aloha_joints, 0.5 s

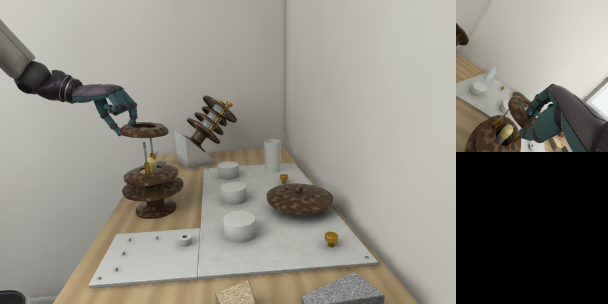R joints -30 22 37 128 60 -56 -41, 385 357 1063, 48 16 -86, 80 31 51, 27, tips 16 11 126, 21 53 124, 5 53 123, -10 40 66, -21 39 60. Torso joints 725. Base. Camera 853 -296 1197, -29 91 -28, 95 29 -5
[-0.521, 0.385, 0.650, 2.226, 1.056, -0.984, -0.715, 0.28, 0.016, 0.011, 0.126, 0.021, 0.053, 0.124, 0.005, 0.053, 0.123, -0.010, 0.040, 0.066, -0.021, 0.039, 0.060, 0.725, 0.000, 0.000, 0.000]

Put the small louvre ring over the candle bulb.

[-0.498, 0.475, 0.612, 2.299, 0.752, -1.074, -0.543, 0.12, 0.016, 0.027, 0.125, 0.020, 0.047, 0.122, 0.005, 0.046, 0.119, -0.010, 0.040, 0.065, -0.021, 0.039, 0.060, 0.725, 0.000, 0.000, 0.000]
